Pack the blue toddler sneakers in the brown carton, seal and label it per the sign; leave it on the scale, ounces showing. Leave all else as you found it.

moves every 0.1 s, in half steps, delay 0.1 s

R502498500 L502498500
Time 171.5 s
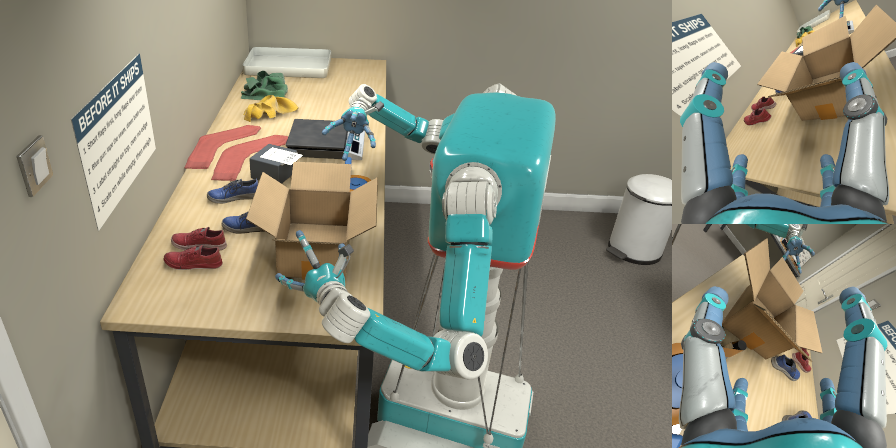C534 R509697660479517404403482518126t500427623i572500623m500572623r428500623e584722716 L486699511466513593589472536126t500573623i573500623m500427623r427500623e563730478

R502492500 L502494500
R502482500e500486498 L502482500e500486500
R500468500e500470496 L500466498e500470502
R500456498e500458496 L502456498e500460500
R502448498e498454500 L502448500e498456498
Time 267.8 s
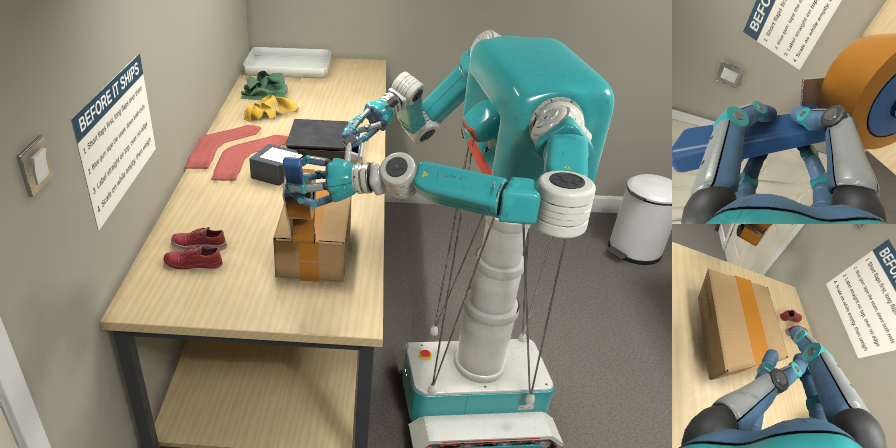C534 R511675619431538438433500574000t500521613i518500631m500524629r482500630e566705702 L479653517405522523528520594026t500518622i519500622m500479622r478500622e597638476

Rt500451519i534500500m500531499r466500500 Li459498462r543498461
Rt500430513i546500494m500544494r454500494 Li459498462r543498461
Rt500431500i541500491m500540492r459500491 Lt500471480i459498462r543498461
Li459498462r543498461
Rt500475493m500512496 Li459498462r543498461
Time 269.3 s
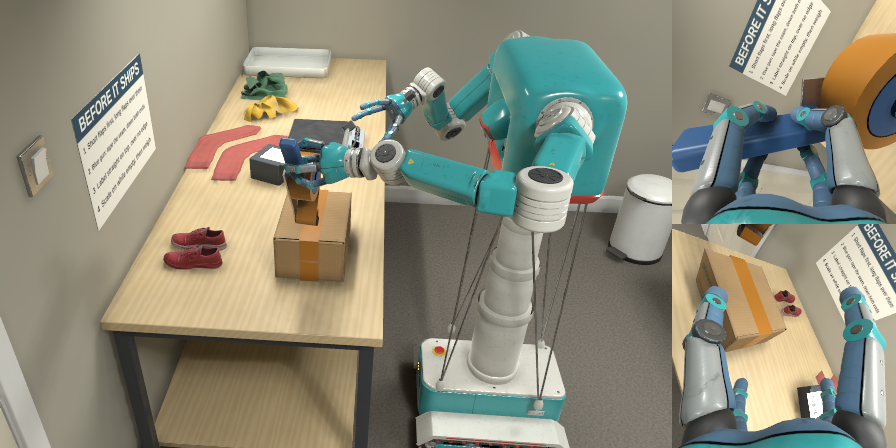C534 R524675634423538449444500583126t500427623i572500623m500573623r428500623e588705708 L476652538410522537541520589026t500519622i519500622m500479622r478500622e588638480

Li459498462r543498461 B508495477
R498498500 Li459498462m499543463r543498461 B518494472
Li459498462m499543463r543498461 B528494466
Li459498462m499543463r543498461 B536494462
Li459498462m499543463r543498461 B542493456
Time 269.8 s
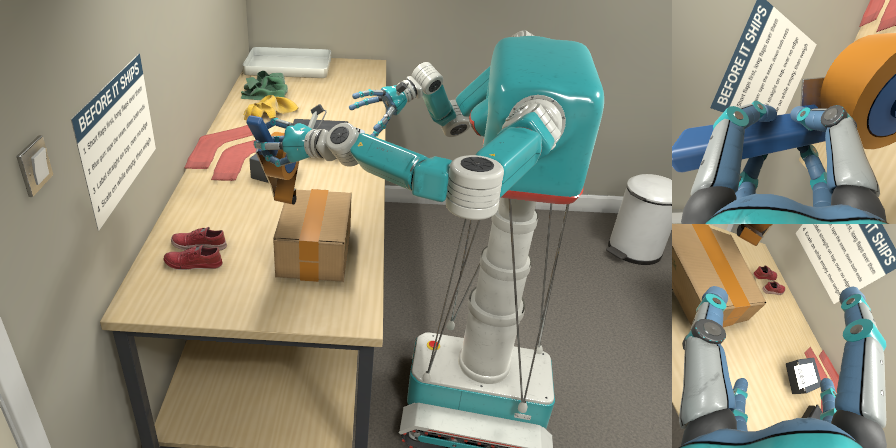C534 R518675653416538461458500591126t500427623i572500623m500573623r428500623e594705715 L456652565416522551554520582026t500519622i519500622m500479622r478500622e561638489

Li459498462m499543463r543498461 B545492450
Li459498462m499543463r543498461 B546491450
Li459498462m499543463r543498461 B545490454
Li459498461m499543463r543498461 B541488462
Li459498461m499543463r543498461 B535487472
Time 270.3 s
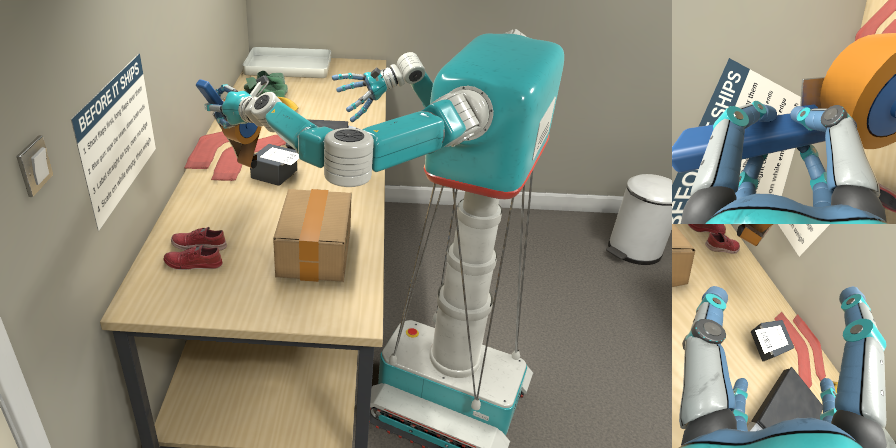C534 R505675686409538484483500598126t500427623i572500623m500573623r428500623e595705726 L422653617432522570573520565026t500519622i519500622m500479622r478500622e506638517

Li459498461m499543463r543498461 B528486485
R505496496 L505492493i459498461m499543463r543498461 B519484500
Lt500471481i459498461m499543463r543498461 B510483514
Li459498461m499543463r543498461
Li459498461m499543463r543498461
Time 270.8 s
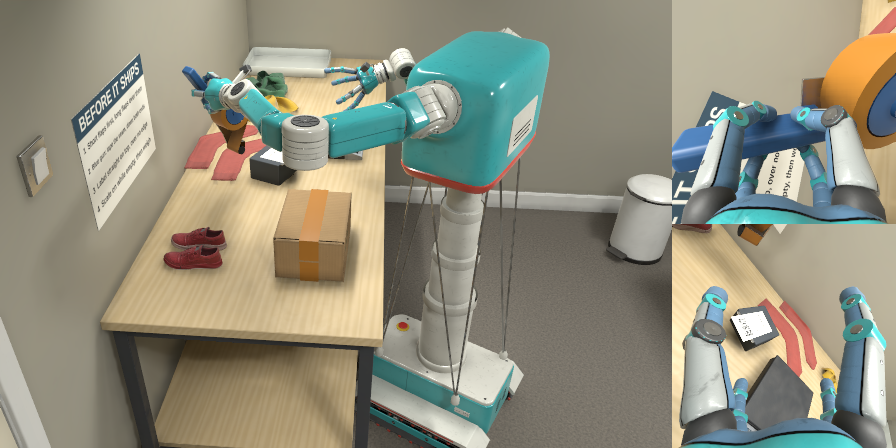C534 R500676696408538490489500599126t500427623i572500623m500573623r428500623e594705731 L413653632437522574577520560027t500518622i519500622m500479622r478500622e485638531

Li459498461m499543463r543498461
R499498503 Li459498461m499543463r543498461
Li459498461m499543463r543498461
Li459498461m499543463r543498461
Li459498461m499543463r543498461
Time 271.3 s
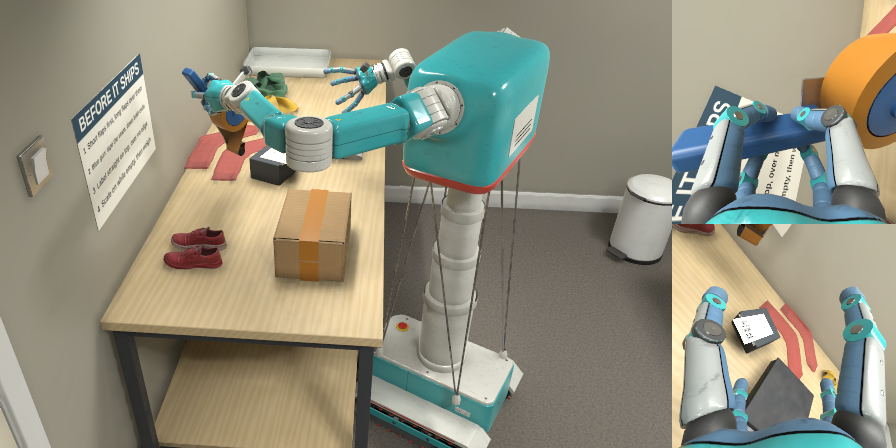C534 R499675695408538489488500599126t500427623i572500623m500573623r428500623e592705731 L413652631436522574577520561027t500519622i519500622m500479622r478500622e486638530

Li459498461m499543463r543498461
Li459498461m499543463r543498461
R504496503t500505500i495500500m500495500r505500500 L508496498496500500500i459498461m499543463r543498461 B500500500
R511496517501504497500 L530498499473504500500i459498461m499543463r543498461
R518494533500508496500t500509500i492500500m500491500r509500500 L555498498453508500500i459498461m499543463r543498461
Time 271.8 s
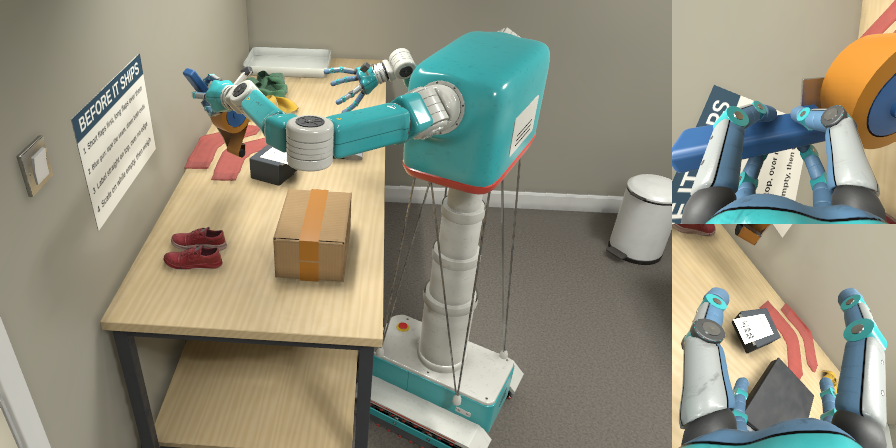C534 R500675696408538490489500599126t500430624i569500624m500570624r431500623e592705731 L415653631437525573577523559027t500519623i519500622m500479622r478500622e487637530

R516494543499508494500t500510500i490500500m500489500r511500500 L561504502445510500500i459498461m499543463r543498461
R515496544498508492500t500510500i490500500m500489500r511500500 L563516512443512496500i459498461m499543463r543498461
R515496541499508494500t500507499i490500499m500490499r511500499 L568518516445516496500i459498461m499543463r543498461
R517496541499510494500t500505499i490500499m500489499r511500499 L575522522445520496500i459498461m499542463r543498461
R518496542499510494500t500505500i489500500m500489500r512500500e510492522 L578528529446520495500i459498461m499542463r543498461
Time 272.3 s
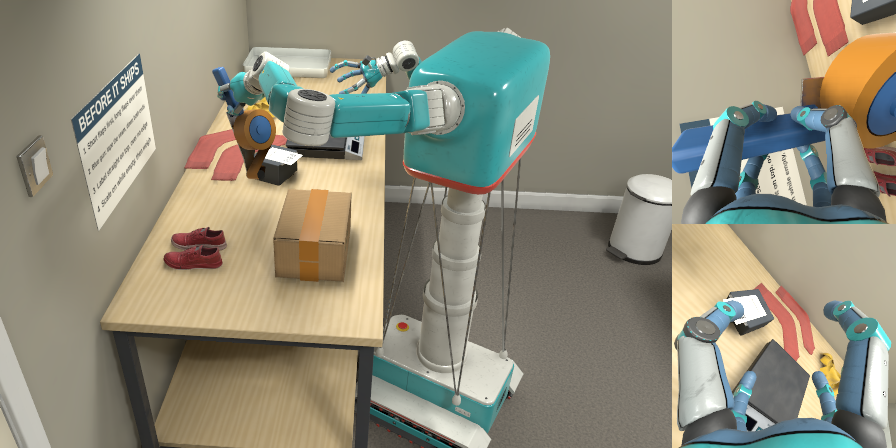C534 R504675708410544497497501600097t500444623i555500623m500554623r446500623e595704736 L432658633445561557583547531027t500519623i519500622m500479622r478500622e486625533

R515494541499508494500t500506500i488500500m500488500r513500500e511490523 L579534535447522492500i459498461m499542463r543498461
R515494541499508494500t500508500i488500500m500487500r512500500e511490519 L580540541448524489500i459498461m499542464r542498461
R517494541499508494500t500508500i488500500m500488500r512500500 L582544547452524488500t500470480i459498461m499542464r542498461
R517496541499510494500t500509500i488500500m500488500r512500500 L584550550455526486500i459498461m499542464r542498461
R517496541500510496500t500508500i488500500m500488500r512500500 L583552553457526485500i459498461m499542464r542498461
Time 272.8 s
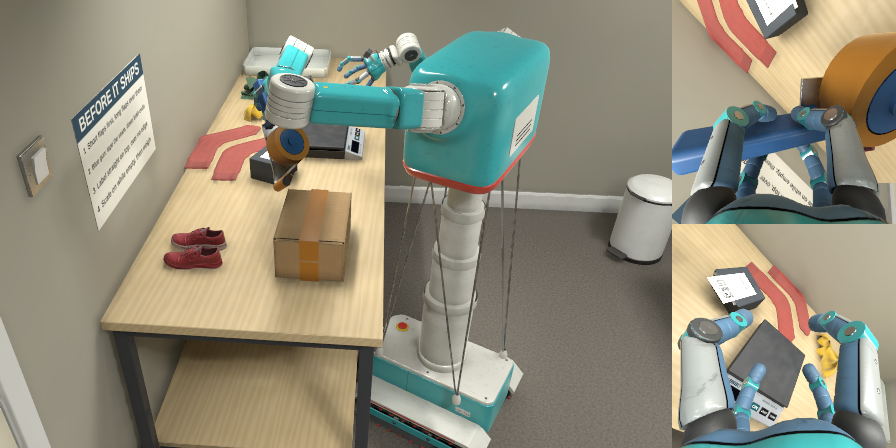C534 R508674720413549503505502600070t500454623i538500623m500537623r464500623e598701741 L454671644461587531589544488027t500519623i519500622m500479622r478500622e475624552

R515496541502510495500t500512500i488500500m500488500r512500500 L582552556461526483500i459498461m499542464r542498461
R515496541501508493500t500512500i488500500m500488500r512500500 L581552558463524482500i459498461m499542464r542498461e487514620
R515494540499508494500t500512500i488500500m500488500r512500500 L580556559464524482500i459498461m499542464r542498461e496516622
R517494541499510494500t500512500i487500500m500488500r512500500 L580556559469524482500i459498461m499542464r542498461
R517494541500510496500t500512500i487500500m500487500r512500500 L578556560471524481500i459498461m499542464r542498461
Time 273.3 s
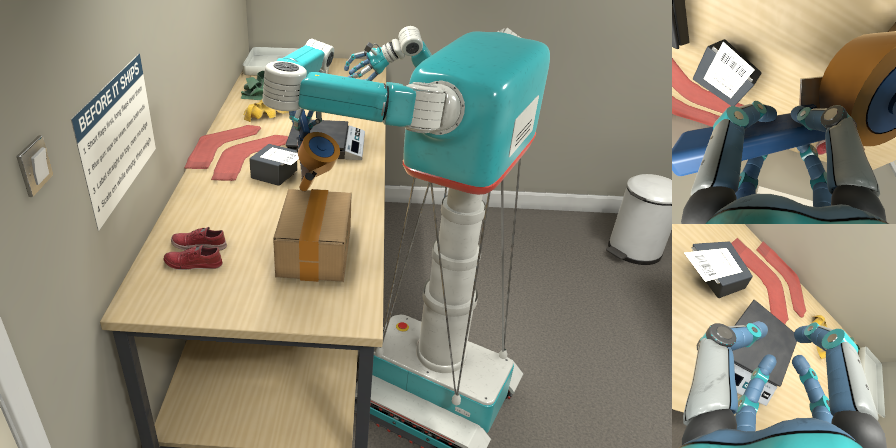C534 R512674731417554511514502599035t500471623i521500624m500520623r481500623e600699745 L477688660480598505587520454027t500519623i519500622m500479622r478500622e470629584

R516494539500508496500t500505500i494500500m500494500r506500500 L576556561473522480500i459498461m499542464r542498461
R516496541499508494500t500505500i493500499m500494499r506500499 L577558563475522481500i459498461m499542464r542498461
R516496541499510494500t500505500i493500499m500494499r506500499 L574560562477520480500i459498461m499542464r542498461
R515496540500510496500t500505500r506500500e515488517 L572560561477520480500i459498461m499542464r542498461
R516494539500508496500t500506500i494500500m500495500r505500500 L568560558480518481500i459498461m499542465r542498461
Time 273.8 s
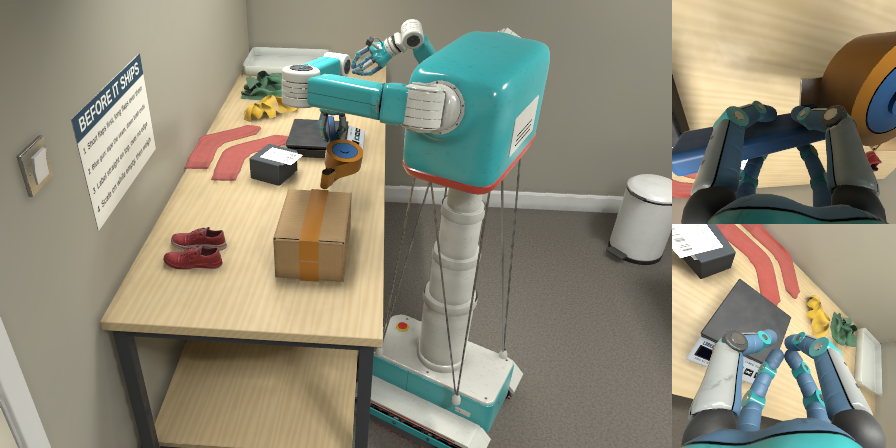C534 R516674743421559518523501597013t500482623i509500623m500509623r491500623e603697749 L498706677497599484576492435027t500519623i519500622m500479622r478500622e478641614

R517496540500508496500t500506500i494500500m500494500r505500500 L555564545484514485500i459498461m499542465r542498461
R515496535500508496500t500506500 L536570529489510490500i459498461m499542465r542498461
R509496518500506496500t500506500 L518574514i459499461m499542465r542498461
Rt500506500 L506568504i459499461m499542465r542499461
R502496499t500506499r504500498 L501538497i459499461m499542465r542499461
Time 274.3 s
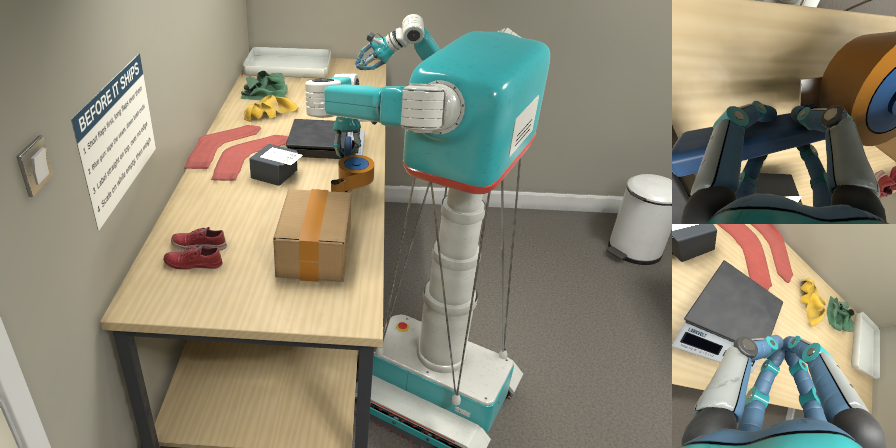C534 R519674752425562523529500596004t500490624i507500625m500508626r493500625e606694752 L508726686504596474568478430027t500519623i519500622m500479622r478500622e491655631

R502496499i495500498m500494497r505500498 Li459499461m499542465r542499461
Rt500505497i490500495m500489495r510500495 Li459499461m499542464r542499461
Rt500505497 Li459499461m499542465r542499461
Rm500490495 Li459499461m499542465r542499461
L502494499496500500500i459499461m499542465r542499461
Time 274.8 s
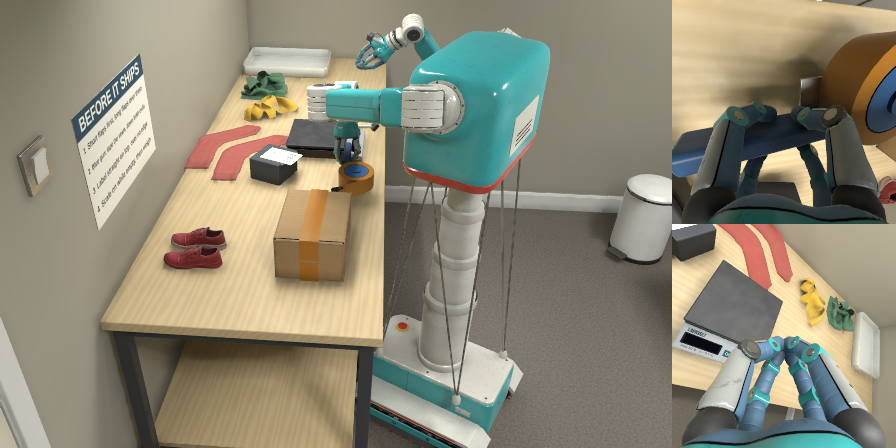C534 R519673752425562523529500596002t500492624i506500625m500507626r494500625e606694753 L508729686504597474568479430027t500519623i519500622m500479622r478500622e492658631

Ri491500495 Li459499461m499542465r542499461
Rr509500495 L499494498i459499461m499542465r542499461
Ri492500495 Li459499461m499542465r542499461
Rr508500495 Li459499461m499542465r542499461
Li459499461m499542465r542499461
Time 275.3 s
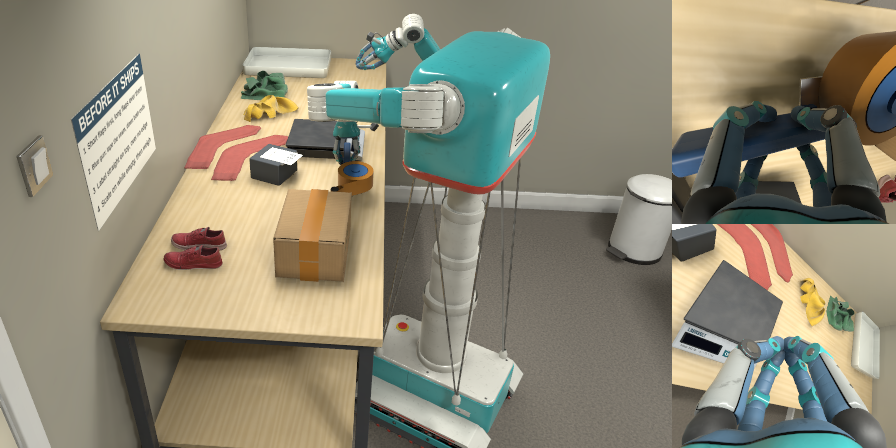C534 R519673752425562523529500596002t500492624i506500625m500507625r494500625e606694752 L508729686503596473568478430027t500519623i519500622m500479622r478500622e492658632

Li459499461m499542465r542499461
L504508498496500500500i459499461m499542465r542499461
Rm500491495 L504530498493502499500i459499461m499542465r542499461
L502542499492502497500i459499461m499542465r542499461e525522515
L500540500i459499461m499542465r542499461e523520511
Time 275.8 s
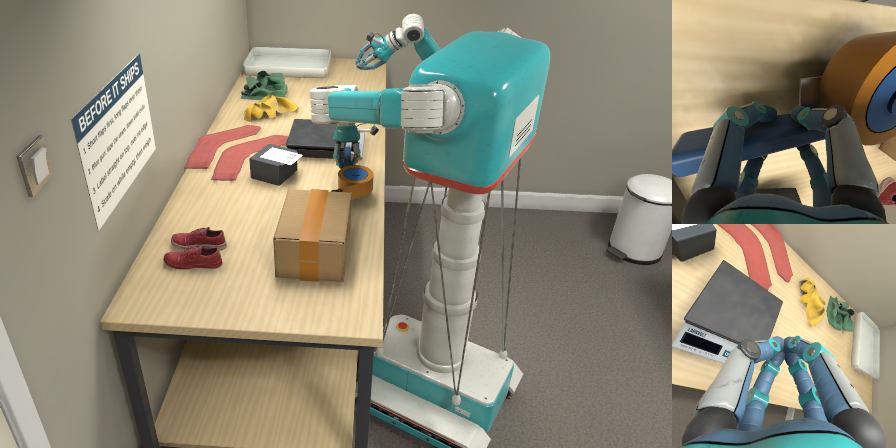C534 R519674752425562523529500596001t500492624i506500625m500507625r494500624e606694752 L508734686504596471567476430027t500519623i519500622m500479622r478500622e494660633

Rm500492495r507500496 L502532499495502498500t500470479i459499461m499542465r542499461e523520511
Ri493500496 L502524499t500471481i460499464m499541468r541499464
L502514499500500500500t500485492i477499486m499523488r524499486
Lt500501500i500500501m500501500r500500501
Rr507500496 Lt500502500i502500500m500499500r498500500
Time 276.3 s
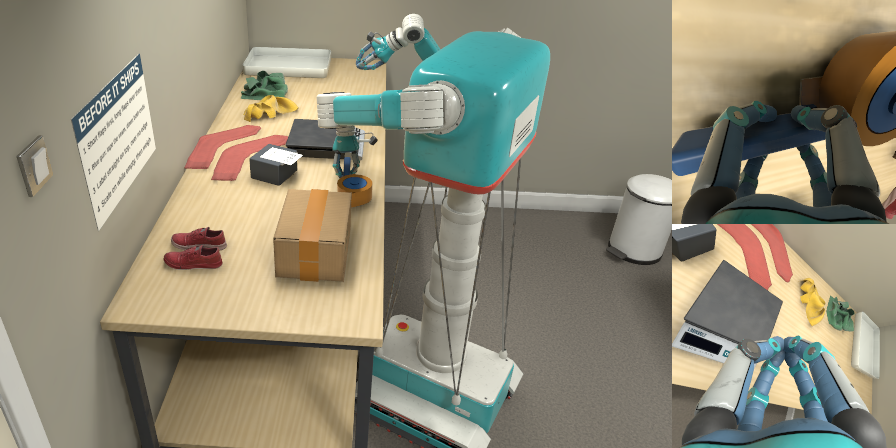C534 R519673752425562523529500596002t500492624i506500624m500507625r494500624e606694753 L508742686504595470566475430028t500520623i519500622m500478622r478500622e499665635

Ri493500496 Lt500502500i503500500m500498500r497500500
Lt500503500i503500500m500497500r496500500
Lt500509499i509500499m500491500r491500500
Rm500492496 Lt500514499i514500500m500486500r486500500
L502498499i512500500m500489500r492500500
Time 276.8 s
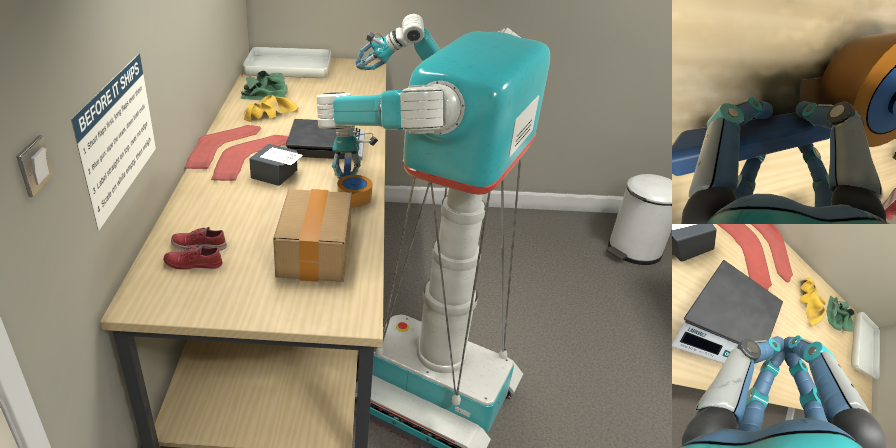C534 R519674752425562523529500596002t500492624i506500624m500507625r494500624e606694753 L508742686504595469566474430043t500528623i526500622m500472623r471500623e499665635

Lt500505500i506500500m500496500r497500500
Ri494500496m500493496r506500496 Li502500500
Rt500504498 Lt500499501
Rt500504497
Rm500493496
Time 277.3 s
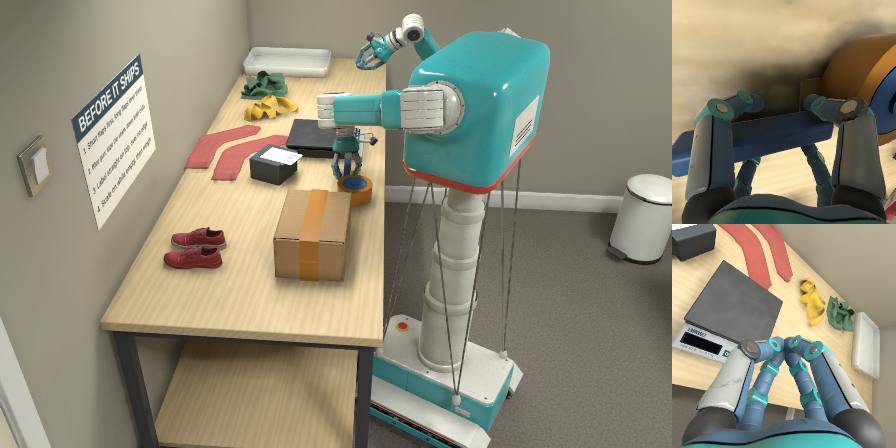C534 R519673752425562523529500596002t500492624i507500624m500507624r493500624e606694753 L508742686505595469566474430057t500535623i535500623m500465623r465500623e499665635

hold
hold
L500482504
L500458509t500499500m500500501
L499440512i499500501m500501501
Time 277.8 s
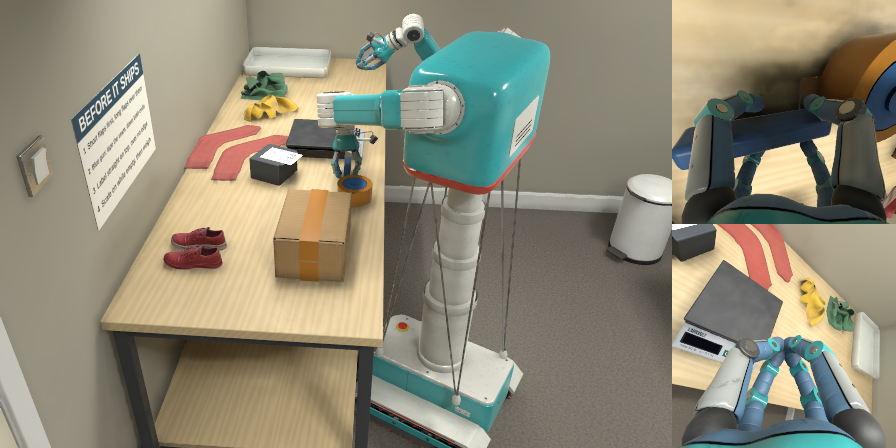C534 R519673752425562523529500596002t500492623i506500624m500507624r494500623e606694753 L508740687505595469566474430057t500535623i535500623m500465623r466500623e499664635

L497434512t500498500i500500501m500500501
L498424510t500496499i497500500m500504499r503500500
Rm500494496 L501410506t500489497i486500496m500514496r514500497e485446505
L501402506t500497499i496500499m500504499r502500500
Ri495500496 L500400504t500490497i485500496m500515496r514500496
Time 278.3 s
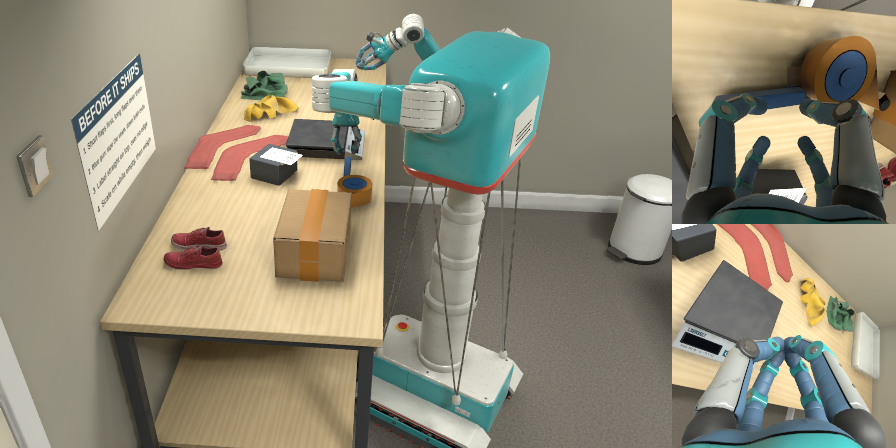C534 R519673752425562523529500596002t500492623i506500624m500508624r494500623e606694753 L508719690504595470567474430042t500527622i528500622m500472622r472500622e495653636

Rt500503498r505500496 L499400503498500501500t500503501i503500501m500497501r498500501
Rr505500497 L499400503t500495499i493500498m500507498r508500498
Rr505500497 L502400504t500504502i504500502m500496502r496500502
Re499500498 L502402504t500495499i492500498m500508498r508500498e503432501
Rt500502500i501500500m500499500r499500500 L486436485506494513500t500503501i504500502m500496502r497500502e483434479
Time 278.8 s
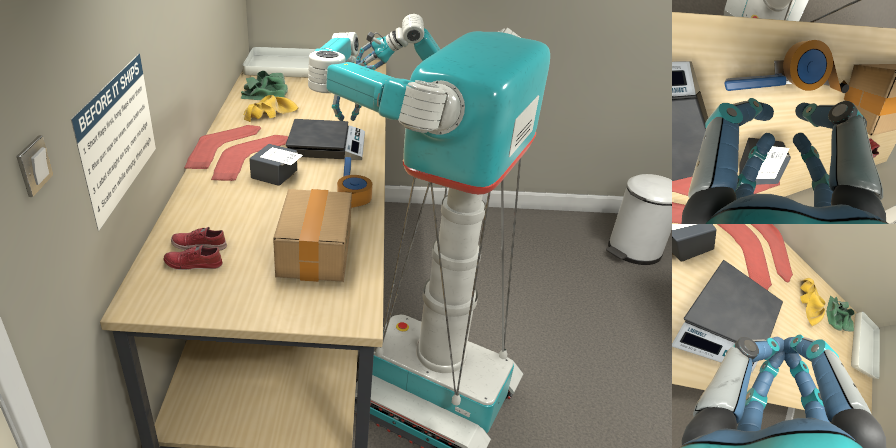C534 R519674752425562523529500596002t500492623i507500623m500508623r493500623e606694753 L508692691504595469567474430036t500525622i524500621m500476621r476500621e493639636

Ri500500501 L459490453515482531500t500495499i494500499m500506499r507500499e452456441
Rt500503500m500499500 L444526434521472539500t500502501i504500502m500496502r496500502e439482425
Rt500504500r501500500 L444534436526470541500t500502501e446492426
Rt500502498i499500497m500498497r501500498 L453534445528472540500t500502502e458492431
Rt500504497i496500496m500495496r503500497 L459536451530472539500t500501501
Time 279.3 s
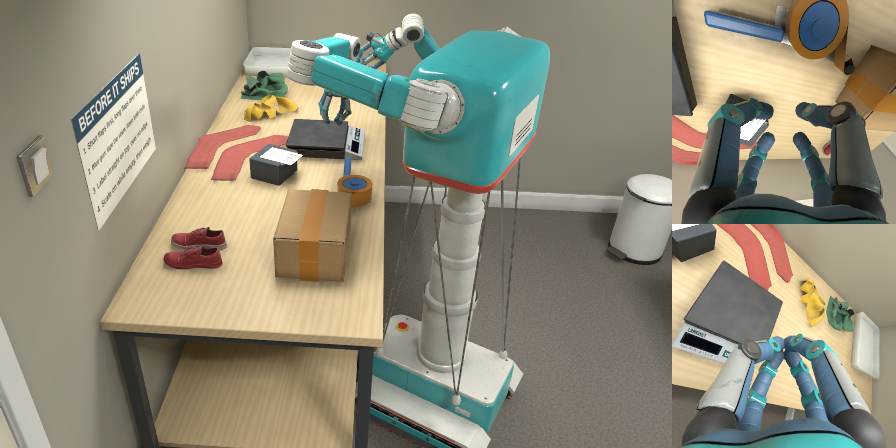C534 R519673752425562523529500596003t500492624i508500624m500509624r491500624e606694752 L495692678479597485582509444036t500525623i524500623m500476623r476500623e482628621

Rr504500497 L459534457533472535500t500499500
L464534466534474534500r501500500
Rr503500498 L468534475536474534500i499500500m500501500
L474534484540474532500i500500501m500500501
L477534489542476531500t500497499i496500499m500504499r504500499
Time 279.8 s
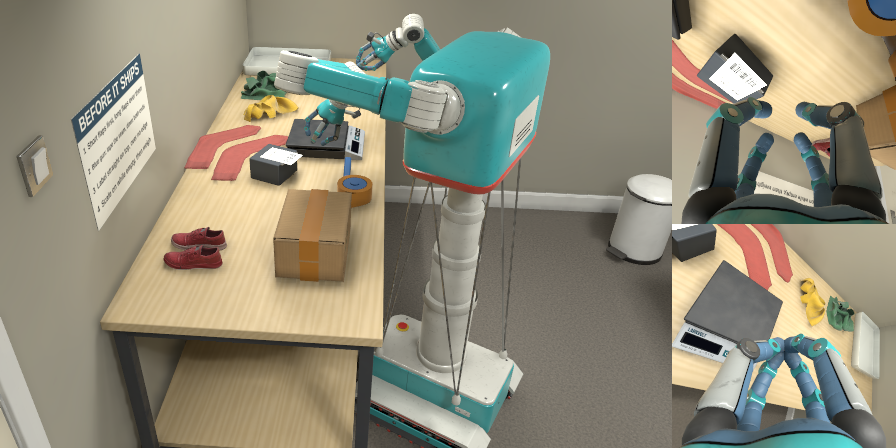C534 R519673752425562523529500596001t500493623i508500622m500508622r492500622e606694752 L483702670449586507583551476036t500525623i525500623m500475623r476500623e475630609

L480534496543478528500t500493498i491500497m500509497r509500497
L487534506546480527500t500500501i499500500m500501500r499500500
L491534513548482526500t500502501i503500501m500497501e504556509
L495534522550486525500e511568513
L499534530551488522500e516600501
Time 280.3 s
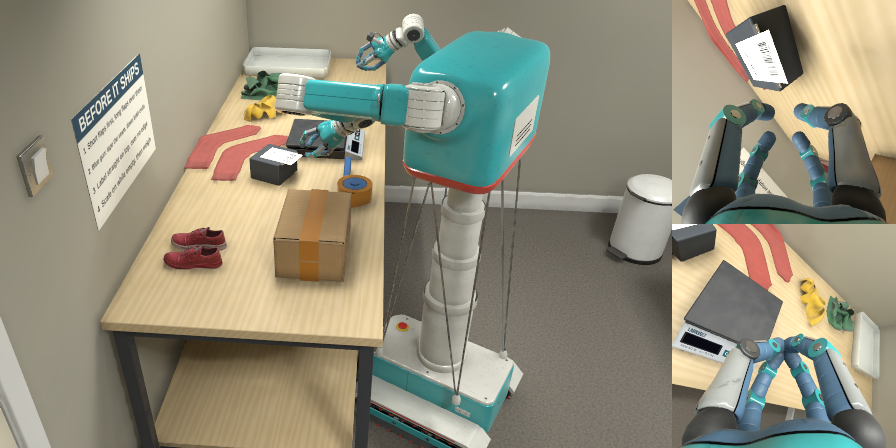C534 R519673752425562523529500596001t500493623i508500622m500508622r492500622e606694752 L479712671427562527568572518032t500523623i522500623m500477623r477500622e475643608

L504536536552488521500m500499500e524624490
L507534541554490520500e536628487
Rm500495498 L509522531538494515500e532592489
L504508513517498507500
hold
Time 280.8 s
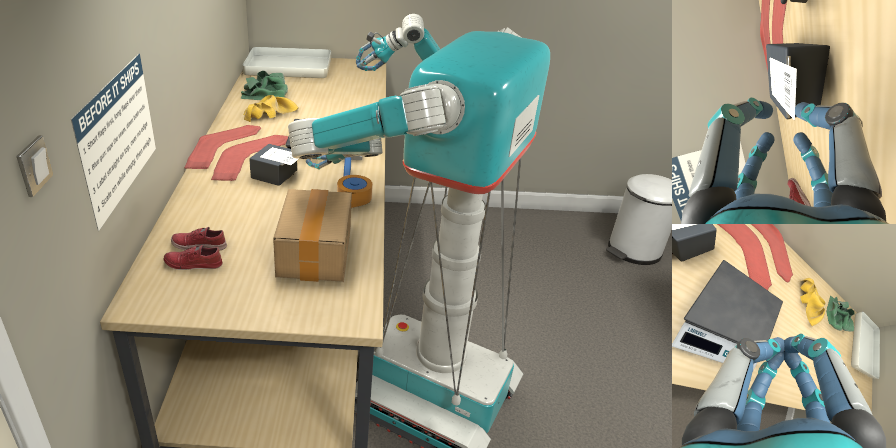C534 R519673752425562523529500596001t500493623i508500622m500508622r492500622e606694752 L480720680416535541553566553034t500524623i524500623m500476623r476500623e482672607

hold
L502496499
hold
L498500501t500499500i499500500
L486516507t500496498i494500498m500506498r505500498e505518491
L474532515500502500500t500499500i499500500m500500501r499500500e511534486
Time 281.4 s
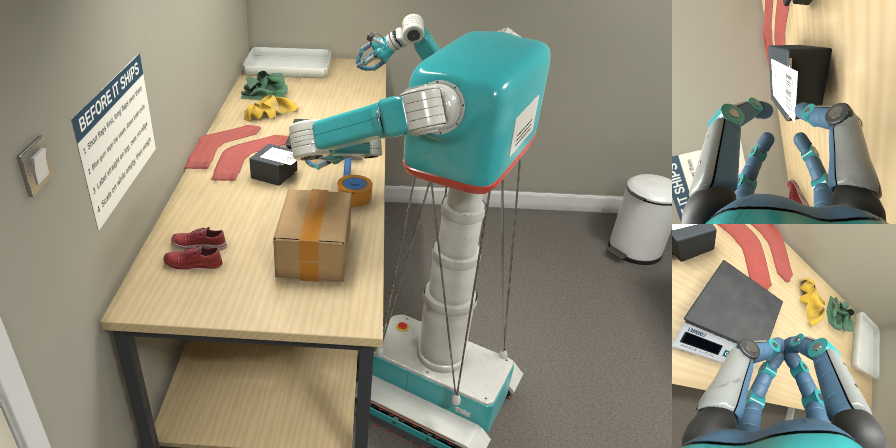C534 R519673752425562523529500596001t500493623i508500622m500507623r492500622e606694752 L479721681416534541553566553034t500523623i524500623m500476623r476500623e483673607

L470532517t500497499i495500499m500505499r505500499e515536484
L474524515t500493498i491500496m500509496r510500497e514530487
L476514514t500501501i501500501m500499500r500500501e509520491
L477504513e505514493
L478500510e504510494
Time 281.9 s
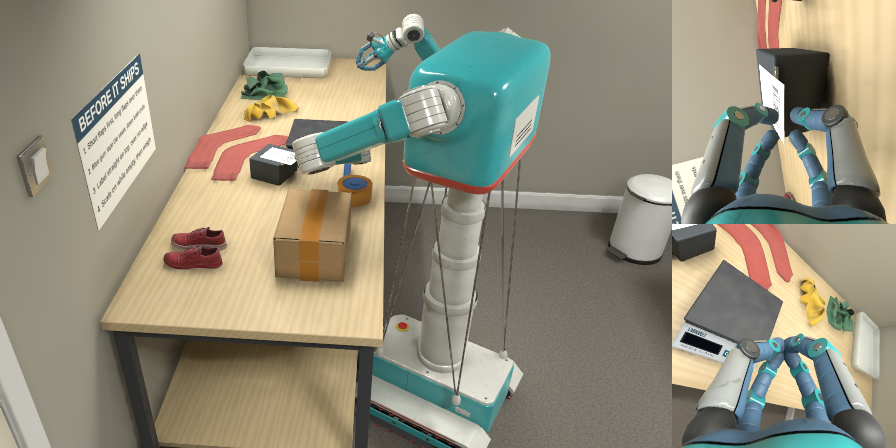C534 R519674752425562523529500596001t500493623i508500622m500507623r492500622e606694752 L471728685416534542553567552024t500519622i518500622m500482621r482500622e486681603

L482500509i503500501e503506496
L489498505
hold
hold
Lt500494500i495500500m500504500r505500500
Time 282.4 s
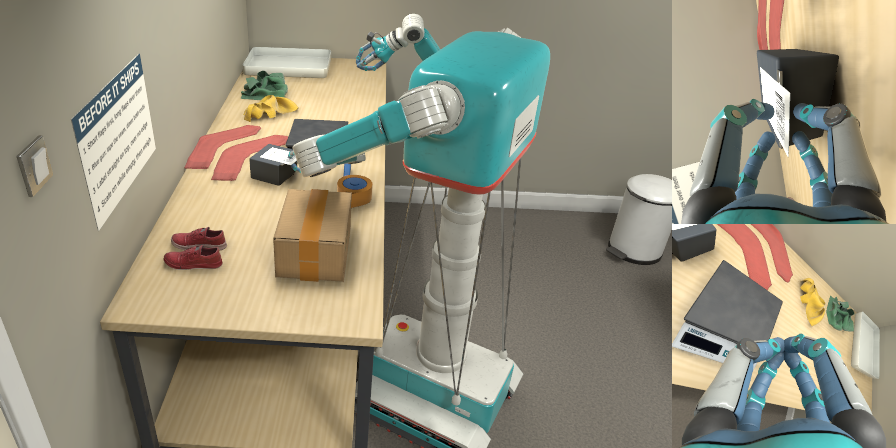C534 R519673752425562523529500596001t500493623i508500622m500507623r492500622e606694752 L467729687416534542553567552031t500522623i522500623m500477623r478500623e486683603

hold
L500496500t500494500i494500500m500504500r505500500
Lt500494500i494500500m500504500r505500500
Lt500494500i494500500m500504500r505500500
Lt500494500i494500500m500504501r505500500
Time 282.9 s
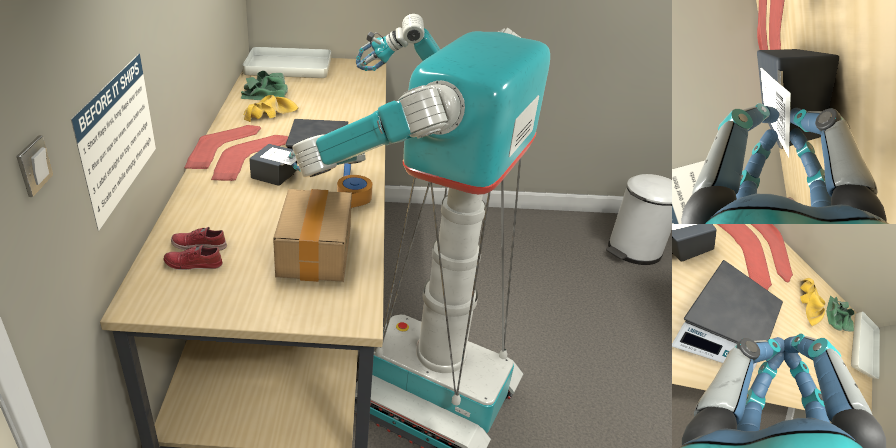C534 R519673752425562523529500596001t500493623i508500622m500507623r492500622e606694752 L467729687416534542553567552018t500514624i516500624m500482623r484500623e486682603

Lt500494500i494500500m500504501r505500500
Lt500494500i494500500m500505500r505500500
Lt500494500i494500500m500506500r505500500
Lt500497499i498500499m500506499r506500500
Lt500499499m500506500r506500500
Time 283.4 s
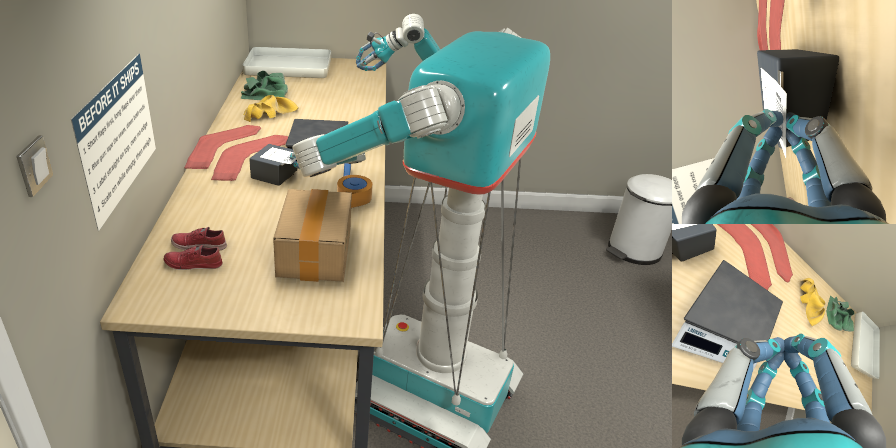C534 R519673752425562523529500596001t500493623i508500622m500507623r492500622e606694752 L468728687416534542553567552005t500507625i509500625m500489624r490500624e486682603

Lm500506499r507500499
Lt500494497i492500496m500504497r506500496
Lt500489494i486500493m500510493r512500492
Lt500485492i481500490m500516490r517500488
Lt500486492i483500490m500515491r516500490
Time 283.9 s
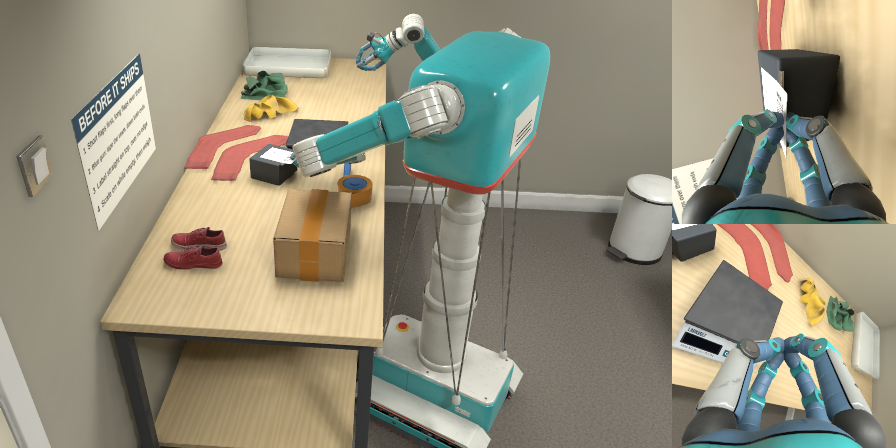C534 R519673752425562523529500596001t500493623i508500622m500507623r492500622e606694752 L467728687416534542553567552002t500507624i508500624m500492623r493500624e486682603

Lt500486492i482500489m500516490r517500489
hold
Lt500486492
hold
hold
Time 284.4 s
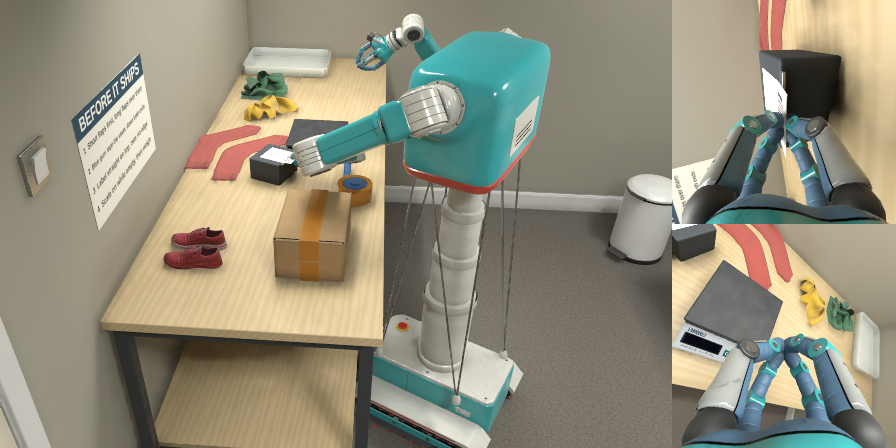C534 R519673752425562523529500596001t500493623i508500622m500507623r492500622e606694752 L467728687416534542553567553001t500506624i508500624m500492623r493500623e486682603

L503486496e502508490
L505472496e501510484
L508464494
L511456495
L512448497i484500490m500514491
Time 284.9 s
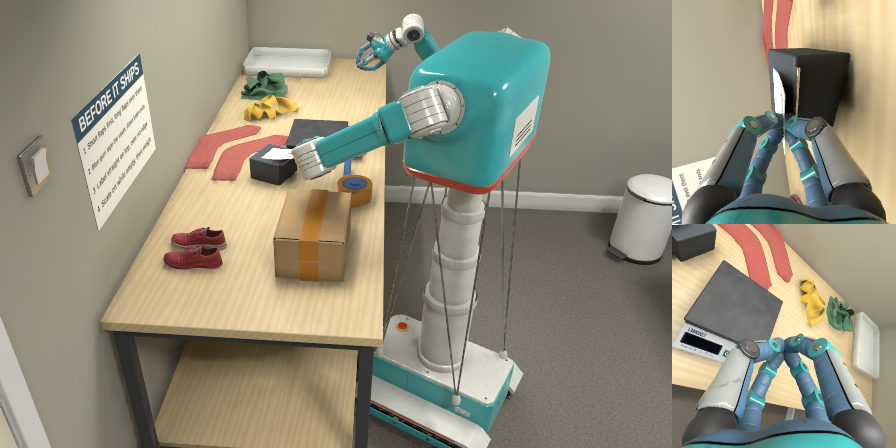C534 R519673752425562523529500596001t500493623i508500622m500507623r492500622e606694752 L468722686416534542553567552000t500506624i507500623m500493622r493500623e486683600

L513444494
L515436490e485476496
L518430491e483472502
L520426490e484472503
L517432489e487474502
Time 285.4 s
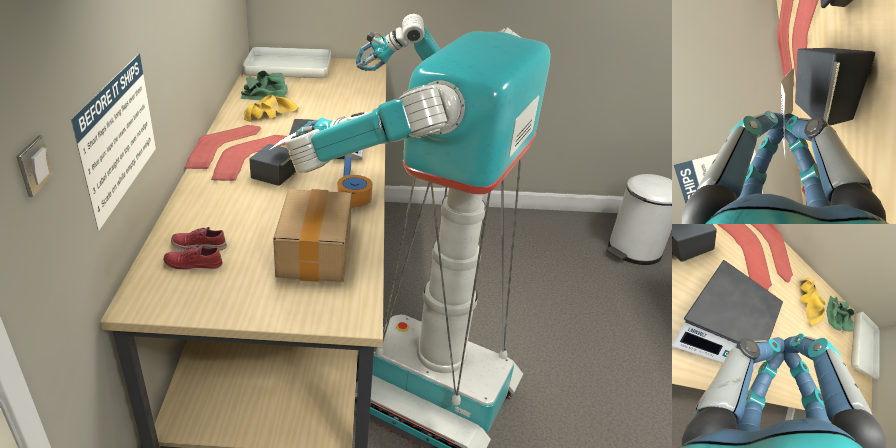C534 R519674752425562523529500596001t500493623i508500622m500507623r492500622e606694752 L472706684416535542553566552000t500506624i507500623m500493622r493500623e482677600

L511456495
Lt500486491i484501490m500513492
L502496499
hold
B500500501
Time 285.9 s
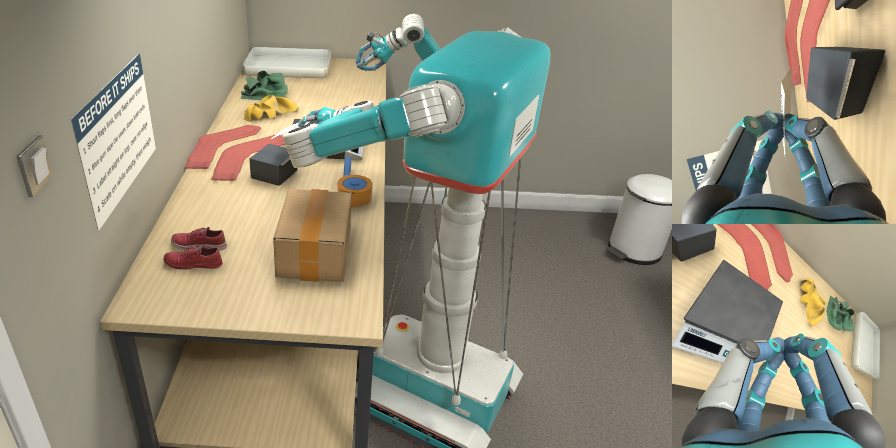C534 R519674752425562523529500596001t500493623i508500622m500507623r492500622e606694752 L474699683416535542553566553000t500506624i507500623m500493622r493500623e480674600

B501500507
B501500520
R499498498 B502500535
B503501546
L499498498t500485491i484501491 B504503555
